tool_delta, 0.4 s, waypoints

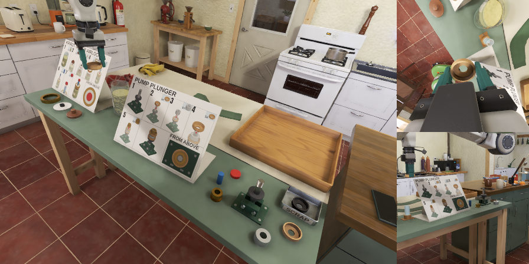R -381 300 819, 0 100 0, 79 0 61, 56. Base. Camera 609, 6 58 81, 99 -11 0

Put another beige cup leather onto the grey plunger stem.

R446507497500500500490
